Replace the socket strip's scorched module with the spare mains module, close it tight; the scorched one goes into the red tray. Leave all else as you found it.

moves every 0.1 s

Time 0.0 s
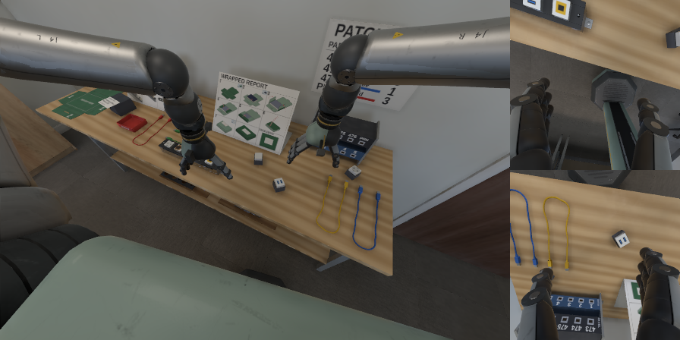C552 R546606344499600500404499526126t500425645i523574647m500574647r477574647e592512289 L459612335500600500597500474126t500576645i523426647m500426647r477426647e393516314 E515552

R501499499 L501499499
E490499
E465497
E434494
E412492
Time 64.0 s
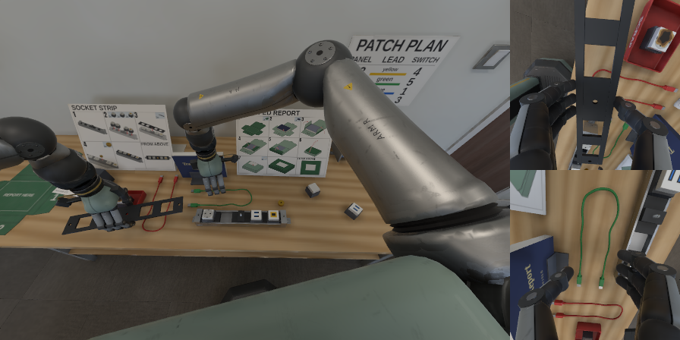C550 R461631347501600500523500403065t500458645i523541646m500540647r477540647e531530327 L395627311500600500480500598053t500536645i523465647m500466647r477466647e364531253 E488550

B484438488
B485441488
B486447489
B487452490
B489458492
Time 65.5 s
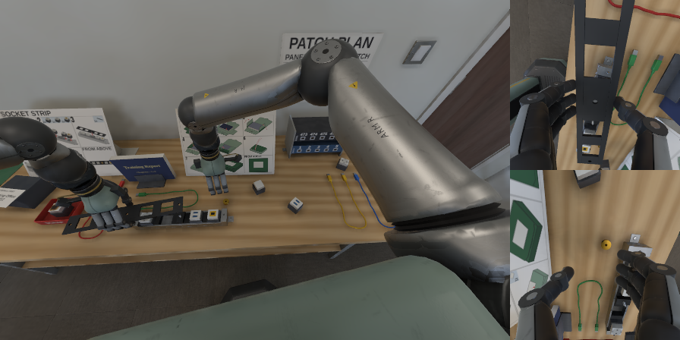C550 R466631348501600500521500402063t500459645i523541646m500540647r477540647e531530328 L396627311500600500480500598053t500536645i523465647m500466647r477466647e360531252 E488550

R549499507500507501500
R554499509500508500500
R557499510500509499500
R557498510500509500500e549497501
R557499509500509500500e548495497
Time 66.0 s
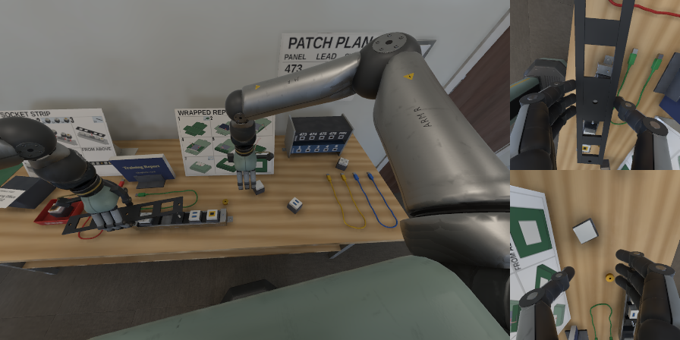C550 R490631352500600501507500400062t500460645i523539646m500539647r477539647e557528331 L395627311500600500480500598053t500536645i523465647m500466647r477466647e359531252 E488550

R558499509500509500500
R559499510500509500500
R558499510499509500500
R558499510499508499500
R558499510500509499500e540500486
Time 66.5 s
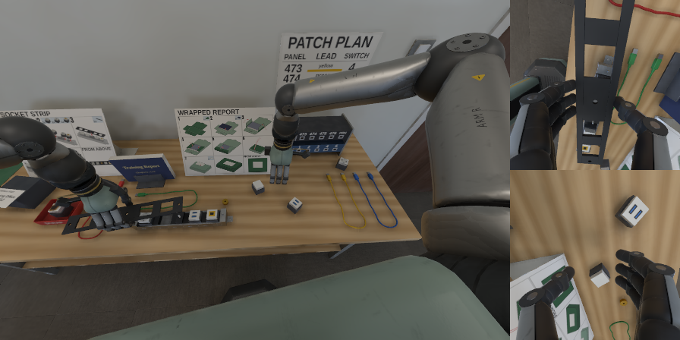C550 R521631357500600500490500400062t500459645i523539646m500539647r477539647e584528326 L395627311500600500480500598053t500536645i523465647m500466647r477466647e359531252 E488550

R556499509500509500500e537500484
R557499510500508500500
R557500512500508500500
R557501515500509499500
R556501517500509499500
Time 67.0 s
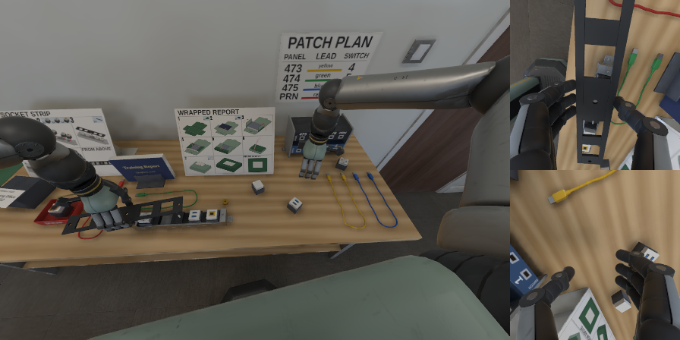C550 R552631363500600500475500403062t500459645i523539646m500539647r477539647e603530316 L395627311500600500480500598053t500536645i523465647m500466647r477466647e359531252 E488550

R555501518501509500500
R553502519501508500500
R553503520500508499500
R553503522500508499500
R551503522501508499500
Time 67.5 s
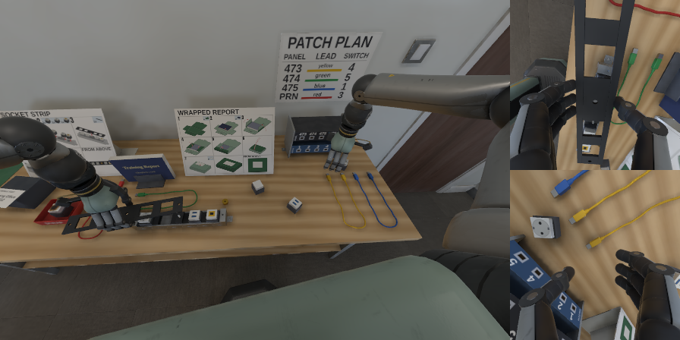C550 R584633375500600500458499409062t500459645i523539646m500539647r477539647e611534311 L395627311500600500480500598053t500536645i523465647m500466647r477466647e359531252 E488550

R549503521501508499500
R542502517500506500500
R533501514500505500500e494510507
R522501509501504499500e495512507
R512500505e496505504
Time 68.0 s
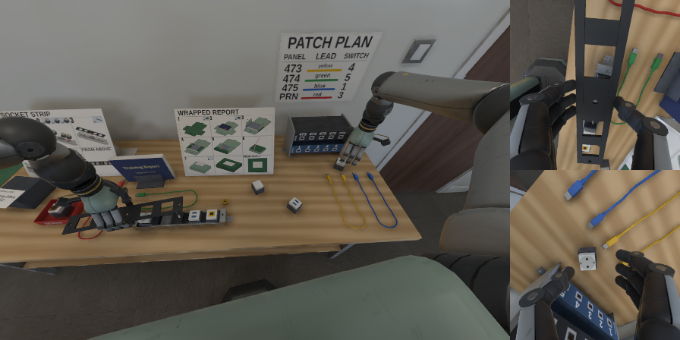C550 R605635384500600500448500414062t500459645i523539646m500539647r477539647e609539313 L395627311500600500480500598053t500536645i523465647m500466647r477466647e359531252 E488550

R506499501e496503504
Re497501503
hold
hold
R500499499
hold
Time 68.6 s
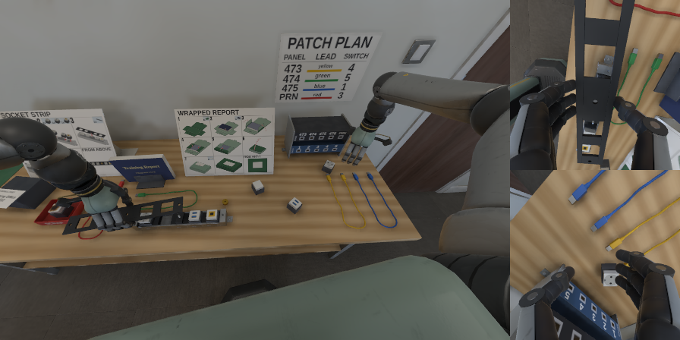C550 R607635384500600500448500414062t500459645i523539646m500539647r477539647e609540314 L395627311500600500480500598053t500536645i523465647m500466647r477466647e359531252 E488550

R495501500500501500500t500501500
R488504500500502500500t500507500i500497500m500497500r500497500
R478507502500503500500t500501500i500499500m500499500r500499500
R469510503500503500500t500505500i500497500m500497500r500497500
R467513503500503500500t500499500i500499500m500499500r500499500
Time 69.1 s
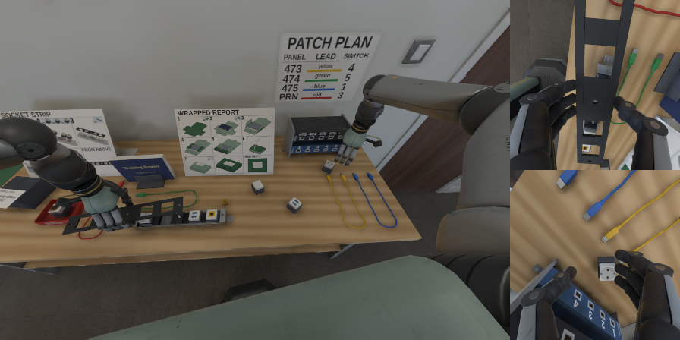C550 R598638386500600500445500417057t500463645i523538646m500538647r477538647e606541316 L395627311500600500480500598053t500536645i523465647m500466647r477466647e359531252 E488550

R470516503500504500500
R478518502
R489519501500501501500
R498518499
R501517499
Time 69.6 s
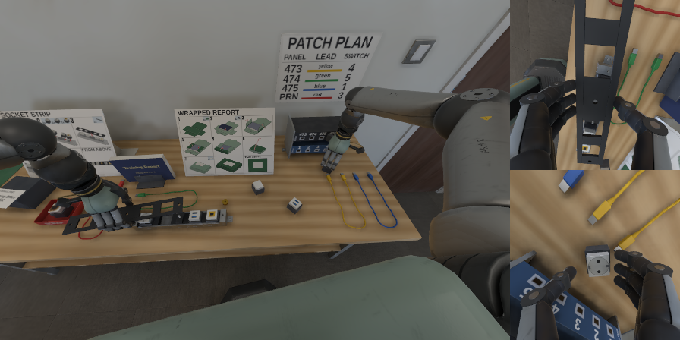C550 R589648387500600499442499419057t500462645i523537646m500537647r477537647e602547320 L395627311500600500480500598053t500536645i523465647m500466647r477466647e359531252 E488550

R500514499
R499509499
R500504498
hold
R500499499
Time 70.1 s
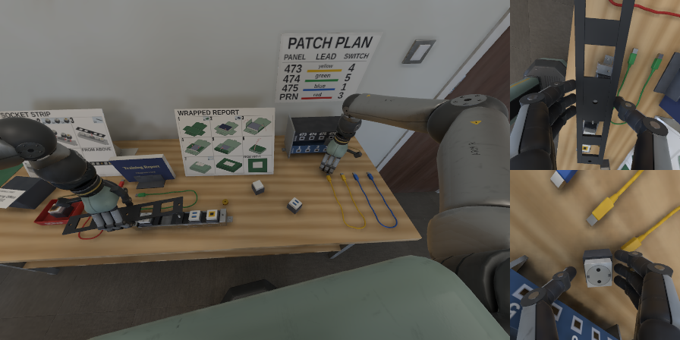C550 R589653387500600500442500419057t500462645i523537646m500537647r477537647e601549321 L395627311500600500480500598053t500536645i523465647m500466647r477466647e359531252 E488550

hold
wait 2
R500499496t500502500i500498500m500498500r500498500
R500498493501500499500t500505500i500495500m500495500r500495500
Rt500508500i500492500m500491500r500491500
Rt500510500i500490500m500490500r500490500
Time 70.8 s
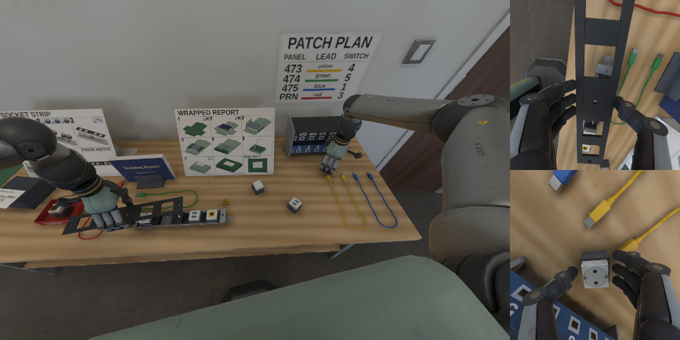C550 R589652386501600500442501419049t500466645i523533646m500533647r477533647e602549320 L395627311500600500480500598053t500536645i523465647m500466647r477466647e359531252 E488550

Rt500505500i500495500m500495500r500495500
Rt500505500i500495500m500495500r500495500
R499499498t500506499i500498500m500496499r500496499
Rt500520494i500491498m500489497r500489497
Rt500532487i500484496m500483495r500484495
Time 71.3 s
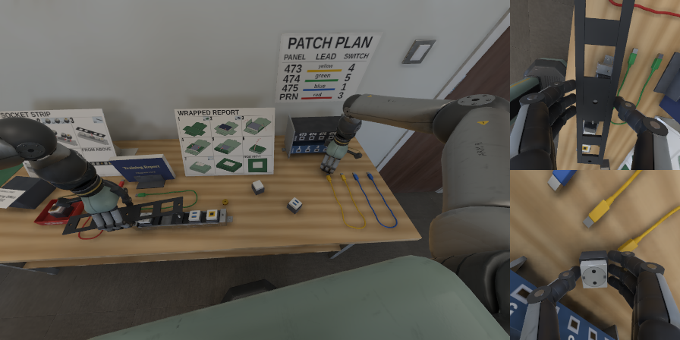C550 R589652386501600500442501419037t500471645i523527646m500527647r477526647e603549320 L395627311500600500480500598053t500536645i523465647m500466647r477466647e359531252 E488550

Rt500530487i500485495m500484495
R500498499t500527490i500485496
R501492499t500524491i500486496m500485496r500485496
R501484499t500523492i500487497r500486497
R500473499t500522493m500486497
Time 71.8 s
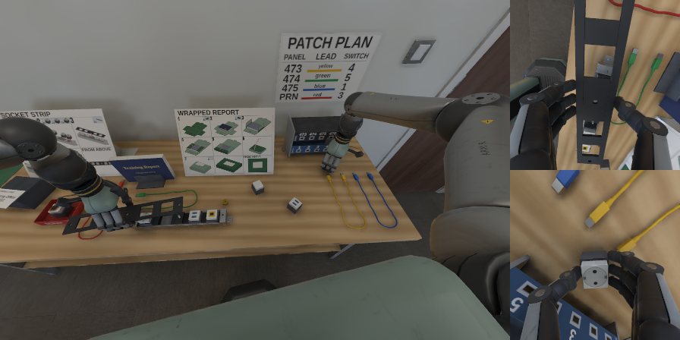C550 R589650386501600500442501419036t500473644i523527646m500527647r477526647e603547319 L395627311500600500480500598053t500536645i523465647m500466647r477466647e359531252 E488550

R500464499500499501500t500521493r500487497
R500461499i500488497m500487497e499479498
R500463498t500520494m500488497r500488497e497479499
R500472499t500519494i500489497r500489497e497488500
R501482499t500518494i500490497m500489497
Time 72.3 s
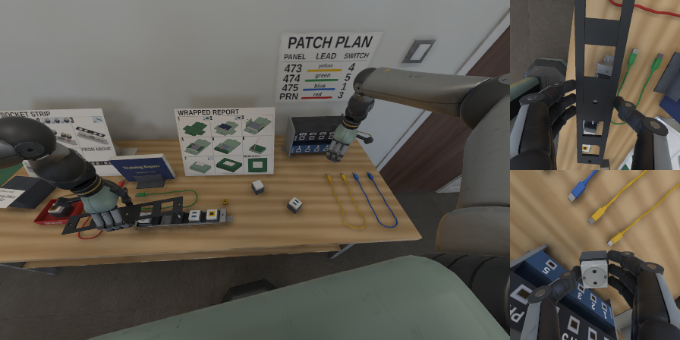C550 R589631386500600501443500418036t500472645i523527646m500526647r477526647e605538317 L395627311500600500480500598053t500536645i523465647m500466647r477466647e359531252 E488550

R501492498r500490497
R500497499t500517495i500491498
hold
hold
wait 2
R499499498
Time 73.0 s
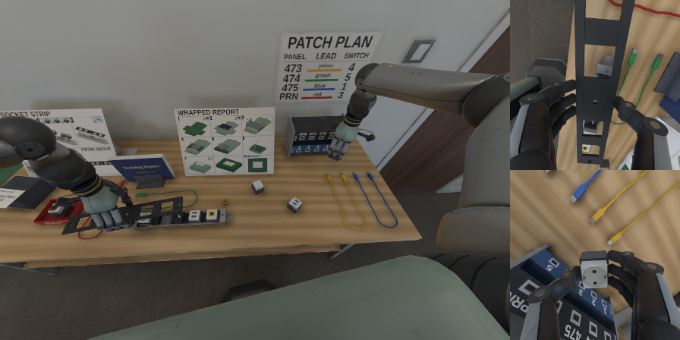C550 R589629386500600500443500418036t500472645i523527646m500526647r477526647e605537317 L395627311500600500480500598053t500536645i523465647m500466647r477466647e359531252 E488550

hold
hold
hold
B500503500
B500513500
B499528500
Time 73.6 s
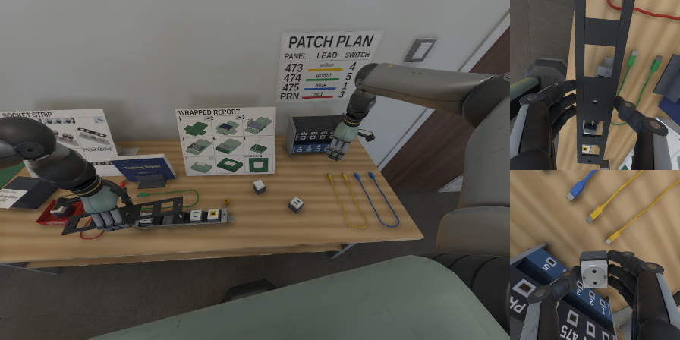C550 R588630386499600500443500418036t500472645i523527646m500526647r477526647e603537316 L394627311499600500480500598053t500536645i523465647m500466647r477466647e357531252 E488550

B499542500
R494495497500499499500 B499552500
B499557501
B498560501
B499558500
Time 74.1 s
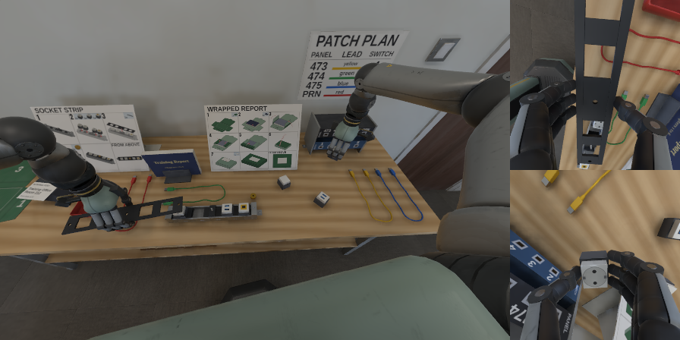C550 R589629386500600500443500418036t500472645i523527646m500526647r477526647e605537317 L395627311500600500479500598053t500536645i523465647m500466647r477466647e359531252 E488550

B499552500
B499541500
B499529500
B500514500
hold
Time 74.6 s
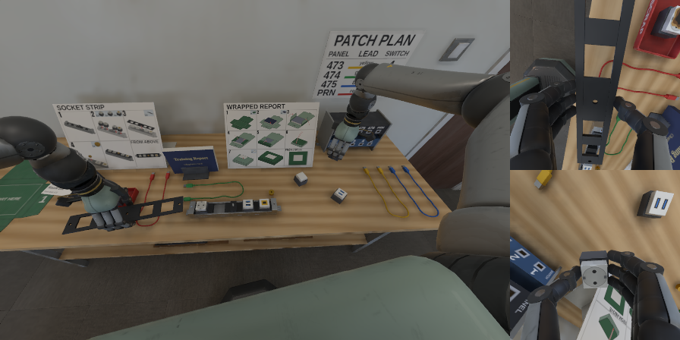C550 R590629386500600500443500418036t500472645i523527646m500526647r477526647e607537317 L396627311500600500480500598053t500536645i523465647m500466647r477466647e361531253 E488550

hold
hold
hold
hold
hold
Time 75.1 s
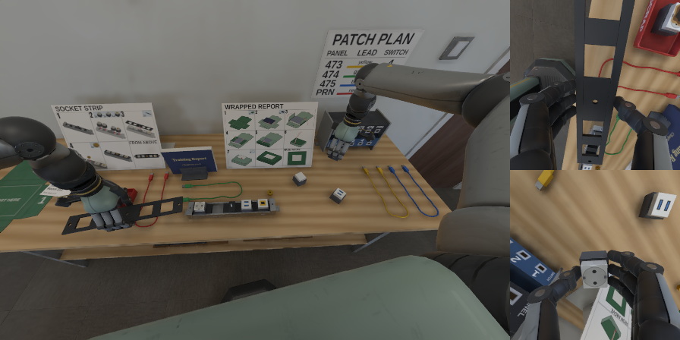C550 R589629386500600500443500418036t500472645i523527646m500526647r477526647e605537317 L395627311500600500480500598053t500536645i523465647m500466647r477466647e359531252 E488550

hold
hold
R493499496500499500500
R483499491500497500500
R468498486500495500500
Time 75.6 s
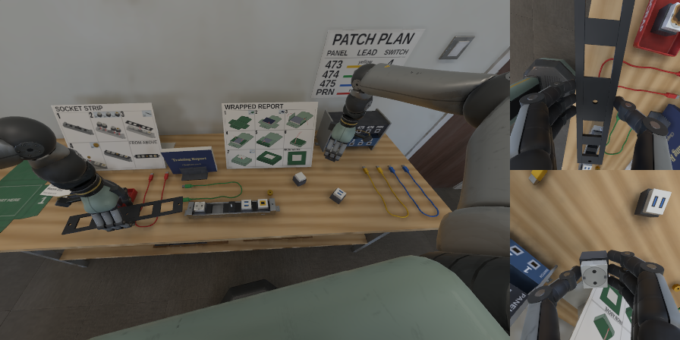C550 R584630383500600500446500416036t500472645i523527646m500526647r477526647e605537316 L395627311500600500480500598053t500536645i523465647m500466647r477466647e359531252 E488550

R457498481500493500500
R449499478500492500500
R448499477500492500500
R448499477500492500500e485495509
R448499477500492501500e481495511
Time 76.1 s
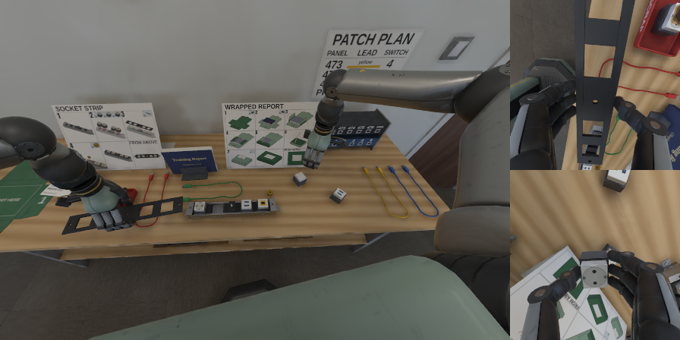C550 R559629374500600500457500410036t500472645i523527646m500526647r477526647e601535319 L395627311500600500480500598053t500536645i523465647m500466647r477466647e359531252 E488550

R448499478500492501500e479497512
R448499478500491501500e476498513
R447499477500491500500e470493514
R447500476500492500500e466488513
R448499476499492500500e463491513
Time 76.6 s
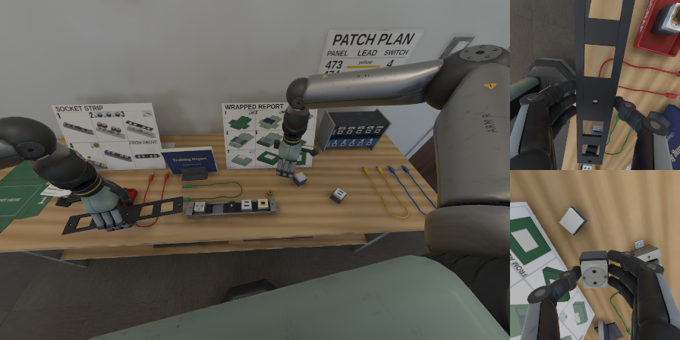C550 R527630361500600500473501404036t500472645i523527646m500526647r477526647e588531325 L395627311500600500480500598053t500536645i523465647m500466647r477466647e359531252 E488550

R449499478499492501500e463497512
R448499478500491501500e461499511
R449499477500491501500e458501510
R449499477500492500500e457500508
R448499477500492501500e454501506
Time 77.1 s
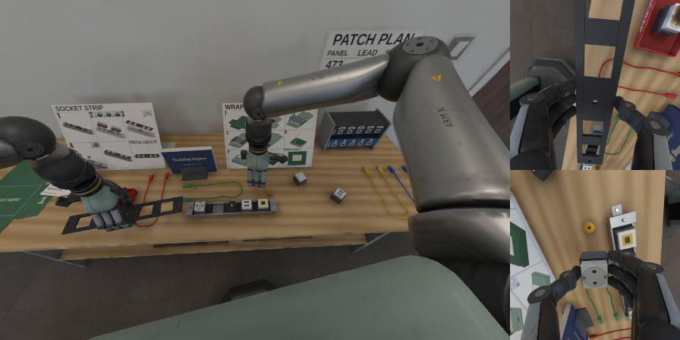C550 R499629350501600500489500401036t500472645i523527646m500526647r477526647e566530331 L395627311500600500480500598053t500536645i523465647m500466647r477466647e359531252 E488550

R448499478500492501500e452501503
R448499478500492501500
R450500478500492500500
R453501479500493500500
R459504481
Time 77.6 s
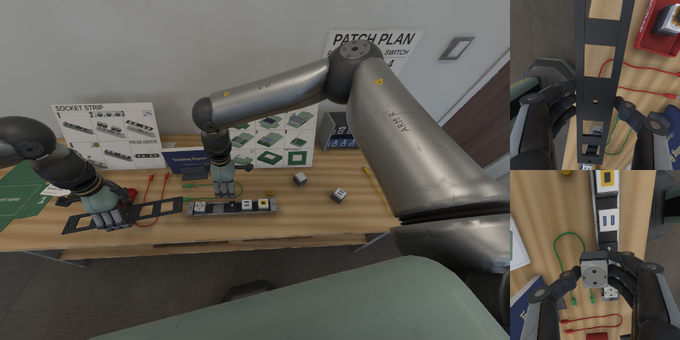C550 R473630340501600500502500400036t500472645i523527646m500526647r477526647e541531331 L395627311500600500480500598053t500536645i523465647m500466647r477466647e359531252 E488550

R469505486500498501500
R480504491
R489502494
R496500497
hold
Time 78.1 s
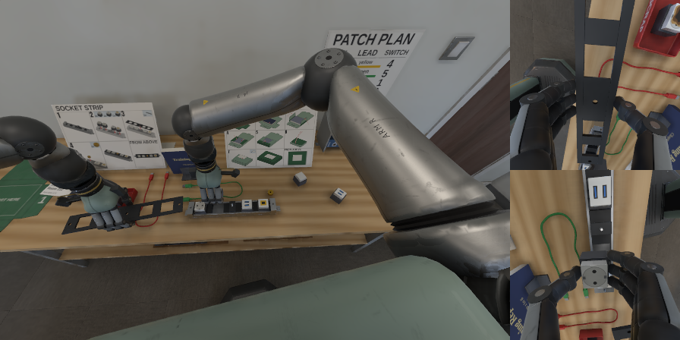C550 R462632335500600500504500400036t500472645i523527646m500526647r477526647e531533329 L395627311500600500480500598053t500536645i523465647m500466647r477466647e360531252 E488550

R501499499
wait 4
R502499500
hold
hold
hold
R501511490501500506500
R500522482502500511500
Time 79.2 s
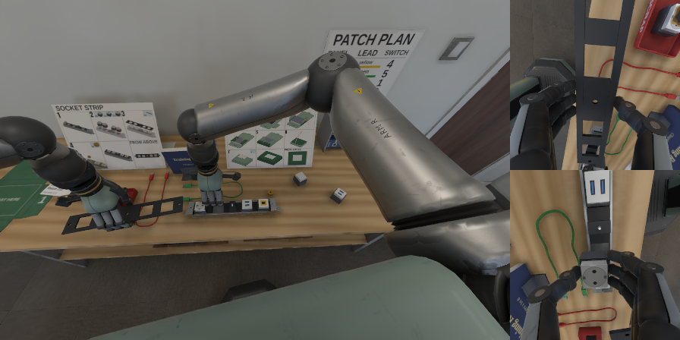C550 R463634334497600500504500400036t500472645i523527646m500526647r477526647e534535330 L395627311500600500480500598053t500536645i523465647m500466647r477466647e360531252 E488550

R502524486501500509500
R501520494500500505500
R501514498e500507501
R501510499
R501505499
